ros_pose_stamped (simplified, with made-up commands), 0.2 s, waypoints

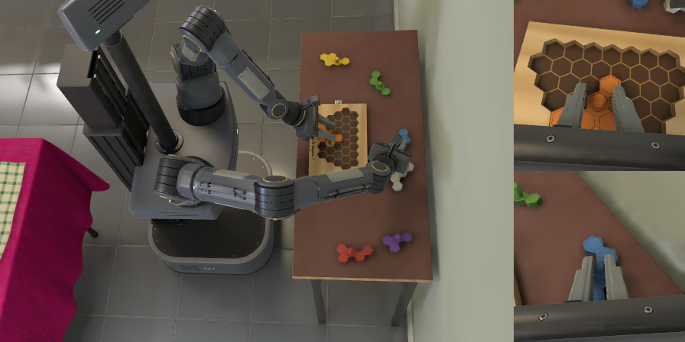R 683 -19 789, 36 76 -55, 90 -43 1, 11. L 479 18 797, 70 1 -72, 2 -100 0, 30. Base. Camera 519 -868 2386, -14 42 -89, 99 7 -13
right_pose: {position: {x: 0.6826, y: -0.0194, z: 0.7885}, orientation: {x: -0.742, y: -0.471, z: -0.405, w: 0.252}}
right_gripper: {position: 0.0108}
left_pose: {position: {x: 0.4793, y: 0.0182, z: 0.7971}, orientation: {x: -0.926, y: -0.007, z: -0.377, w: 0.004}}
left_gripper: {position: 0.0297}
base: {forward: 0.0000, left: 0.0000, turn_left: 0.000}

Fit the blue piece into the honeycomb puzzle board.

right_pose: {position: {x: 0.6828, y: -0.0194, z: 0.7955}, orientation: {x: -0.742, y: -0.471, z: -0.405, w: 0.251}}
right_gripper: {position: 0.0003}
left_pose: {position: {x: 0.4795, y: 0.0182, z: 0.8063}, orientation: {x: -0.926, y: -0.006, z: -0.377, w: 0.004}}
